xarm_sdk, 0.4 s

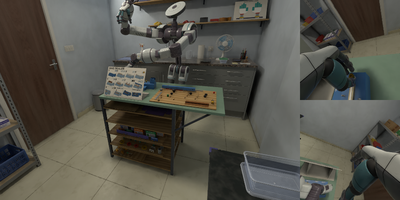R 649 -220 1495, 0 0 -100, 100 0 0, 119, tips 21 -14 152, 30 130 154, 6 130 155. L 694 -237 917, -1 1 -100, -76 65 1, 19, tips 21 -38 153, 34 -77 154, 10 -78 154. Base. Camera 1834 1043 1395, -70 -58 -41, -63 78 -4
right.set_servo_cartesian([649.4, -219.8, 1495.1, 180.0, -0.1, 90.1])
right.set_gripper_position(850)
right.move_thumb(21.3, -13.6, 151.9)
right.move_index(30.0, 129.6, 153.6)
right.move_middle(5.7, 130.3, 154.5)
left.set_servo_cartesian([694.2, -236.6, 917.3, 179.5, 0.0, -130.7])
left.set_gripper_position(136)
left.move_thumb(21.3, -38.0, 153.3)
left.move_index(34.1, -77.2, 154.3)
left.move_middle(9.6, -77.7, 154.4)
base.move(0.0, 0.0, 0.0)

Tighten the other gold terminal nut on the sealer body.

right.set_servo_cartesian([649.5, -220.7, 1494.6, 180.0, -0.1, 90.1])
right.move_thumb(21.2, -13.5, 151.9)
left.set_servo_cartesian([691.6, -238.1, 916.6, 180.0, 0.6, -86.0])
left.move_thumb(21.6, -37.4, 153.2)
left.move_index(34.1, -77.3, 154.3)
left.move_middle(9.5, -78.2, 154.4)
base.move(0.0, -0.1, 0.0)
